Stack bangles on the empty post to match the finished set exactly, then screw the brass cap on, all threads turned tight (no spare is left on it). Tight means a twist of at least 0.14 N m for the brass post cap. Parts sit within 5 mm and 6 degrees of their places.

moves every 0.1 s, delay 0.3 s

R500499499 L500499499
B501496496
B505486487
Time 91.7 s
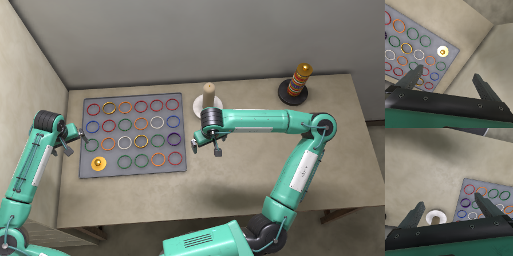C566 R515800367500600500409500459110e607760367 L385794362500600499409500458110e366754272

L503499500 B509472475
B513459464
R507502503 B515449456
B516444451
B516442450
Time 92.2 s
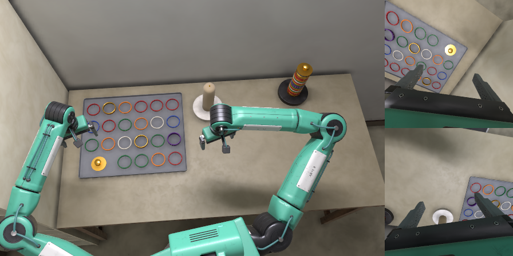C566 R531800374501600500406501465110e624760367 L401794377501600500406500465110e377754290

B516445452
B514452457
B511463466
B507476478
B503489490
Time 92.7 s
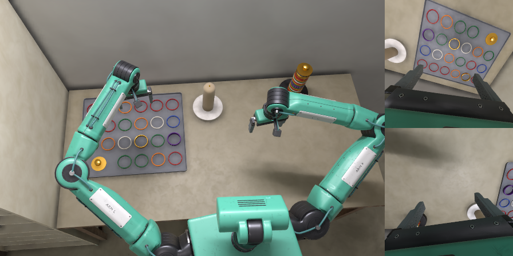C566 R579800387500600500402500482110e667760364 L452794414500600499402499482110e411754331

hold
hold
hold
hold
hold
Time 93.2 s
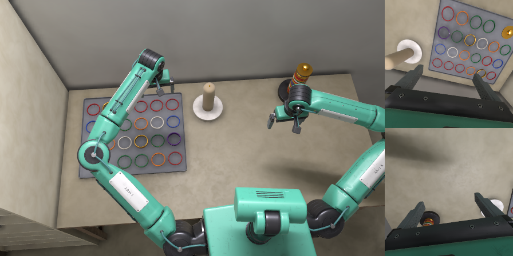C566 R588800388500600500401500486110e677760363 L462794419500600499401500485110e419754339

hold
hold
hold
L500502499500499499500
L498509498500496496500
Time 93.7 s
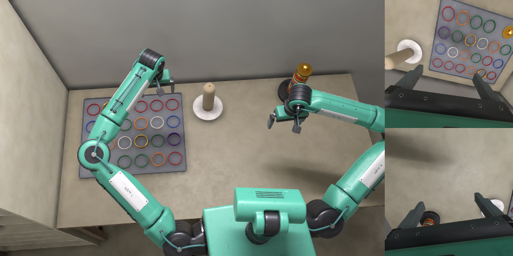C566 R589800388500600500401500486110e677760362 L463794420500600499401500486110e419754340

L495518497499491492500
L491528496499486488500
L490536494498481484500
L488541492496477480500
L486544489494472478500
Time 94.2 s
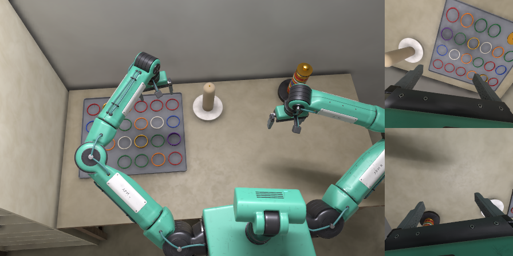C566 R589800388500600500401500486110e677760362 L461802419511599499404510473110e414759337

L484545486493468477500
L481545483491465476500
L478543481489462475500
L476538480488461476500
L474535479487461477500
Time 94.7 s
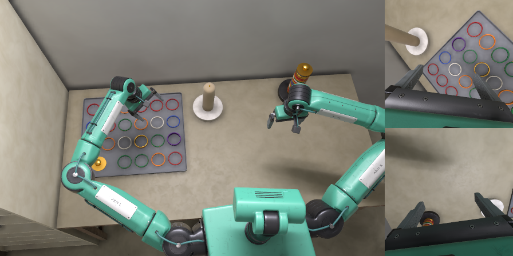C566 R589800388500600500401500486110e677760362 L453825413548588504442535427110e399779322

L472530479486463478500
L471527478486465480500
L472522479488468483500
L474518481489472485500
L478513484491478488500
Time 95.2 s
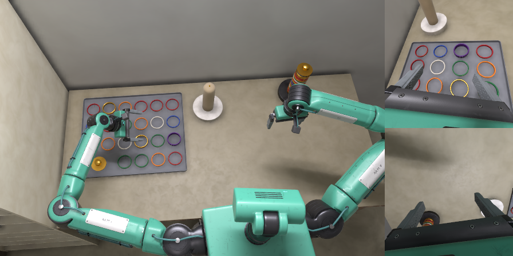C566 R589800388500600500401500486110e677760362 L439844402570566528518522404110e389793296

L483509487493484492500
L491505492496490495500
L497502496
hold
hold
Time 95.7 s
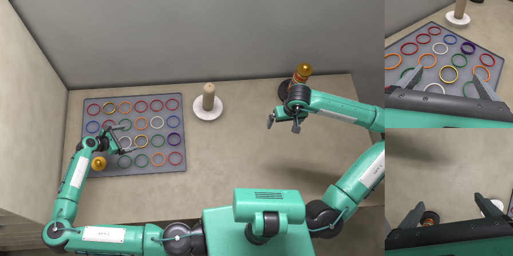C566 R589800388500600500401500486110e677760363 L428851395568558545555500416110e387795281

hold
hold
L501498499
L502497499
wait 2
L502500499500500500474
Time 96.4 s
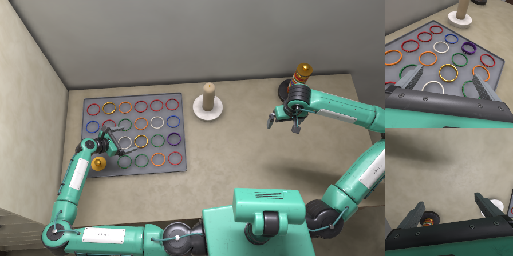C566 R589800388500600500401500486110e677760363 L428851395568558545555500417110e387795280

L505504501
L510509504
L516517507
L520523509
L521526509
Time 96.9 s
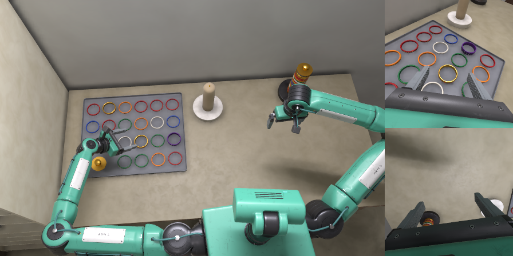C566 R589800388500600500401500486110e677760363 L431853396568558545555500417084e387796282

L518525508
L512523505
L506521502
L502517500
L501513499
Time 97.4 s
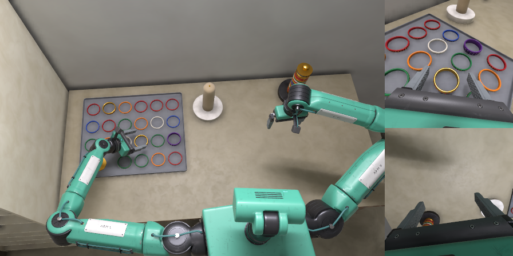C566 R589800388500600500401500486110e677760363 L439866400568558545555500416084e388799291

L501507499
hold
hold
L501499499500500501472
hold
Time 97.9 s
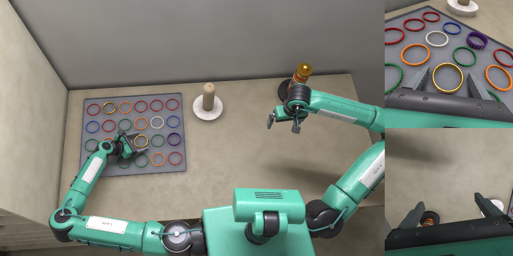C566 R589800388500600500401500486110e677760363 L440872400568558545555500417084e388801293

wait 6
L500500499
hold
hold
L500493499
L501485500
L503472501
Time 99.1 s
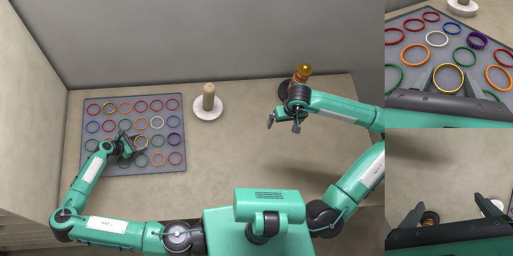C566 R589800388500600500401500486110e677760363 L440872400568558545555500417068e388801293

L507462503
L510455506500501499500
L515452509500502499500
L518452512500504500500
L522453514500505500500
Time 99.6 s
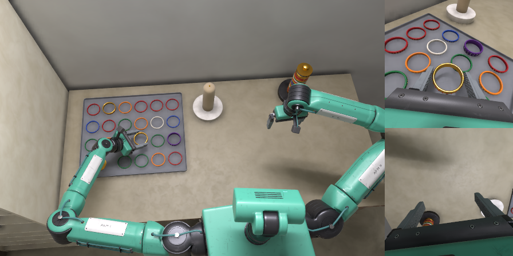C566 R589800388500600500401500486110e677760363 L442857402568558545555500416068e388798290

L525454516500506500500
L526456517500506500500e506488528
L528458519500506500500e508485532
L530460520501507500500
L531463520501507500500
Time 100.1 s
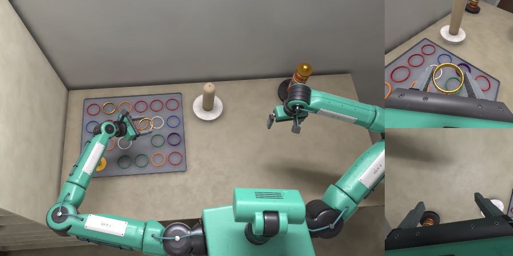C566 R589800388500600500401500486110e677760363 L452835409571558539548500412068e389793300

L532463522501507500500
L535468523500507500500
L537471525500508500500
L539477526500508500500e525488545
L540482526501507499500e527489543
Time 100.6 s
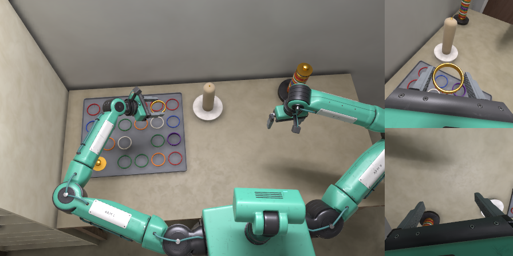C566 R589800388500600500401500486110e677760363 L468815420576558530536500407068e396786319

L538491525501505500500
L532499522500503500500
L523503516
L514505509
L506503504
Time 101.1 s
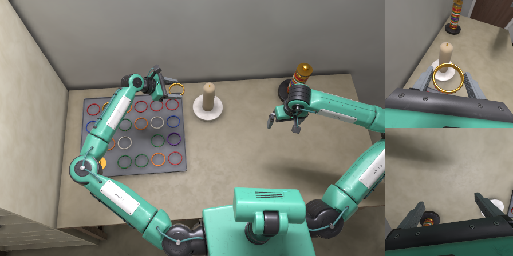C566 R589800388500600500401500486110e677760363 L488807434579558520524500403068e410781340

L502500500
hold
hold
L507499501
L517500503
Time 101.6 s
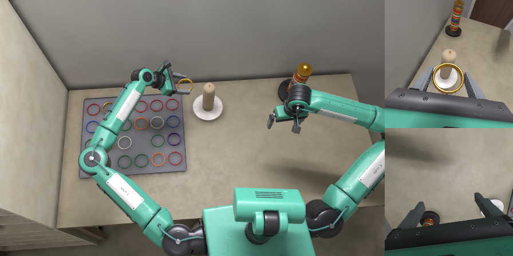C566 R589800388500600500401500486110e677760362 L493809438579558519524500403068e412782343

L530501507
L540502509e521497521
L544505510e525496524
L542507509
L532507506
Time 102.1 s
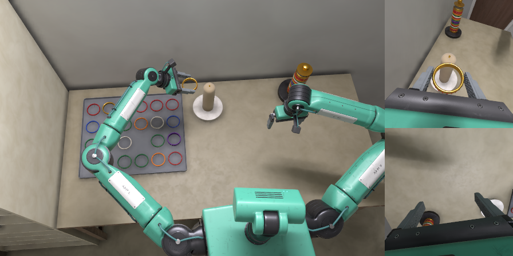C566 R589800388500600500401500486110e677760362 L503809441579558519524499403068e418782349

L520505504
L509502501501500500500
hold
hold
L499499499
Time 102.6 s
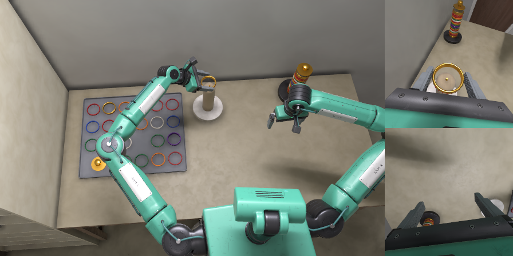C566 R589800389500600500401500486110e677760363 L520813445579558519524500403068e426782356

hold
hold
L500506499
L500514499
L500522499
L500527500e502514503
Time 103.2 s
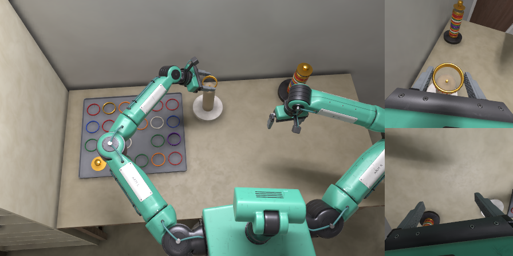C566 R589800388500600500401500486110e677760362 L520813445579558519524500403068e426782356

L500534499e502516503
L499540499
L499545499
L499548499
L500549499e506527504
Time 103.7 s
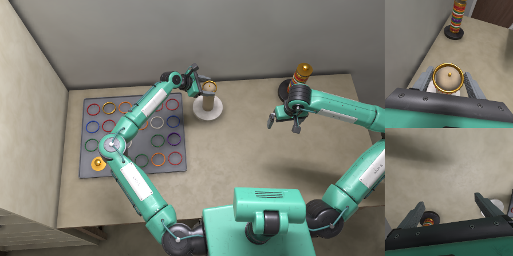C566 R589800388500600500401500486110e677760362 L520828445579558519523500403068e426791357

L500549498
L500545499
L500541499
L500531499
L500521499500500501517
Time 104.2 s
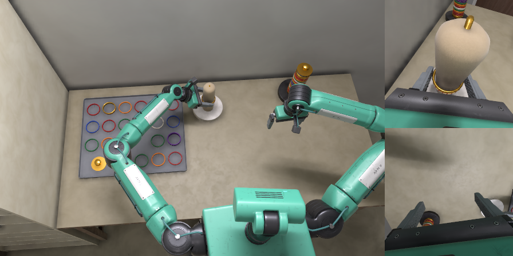C566 R589800389500600500401500486110e677760362 L520854445579558519523500403068e428805358

L500509499
hold
L499500499
hold
hold
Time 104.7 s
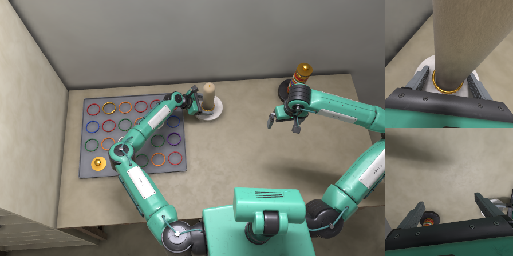C566 R589800388500600500401500486110e677760362 L520867445579558519523500403085e430812358

hold
L493498497
L484496495e492498494
L471492493e484495488
L462488491e480494485
L454484490500499499500e476494481
L451479492500498499500e476490480
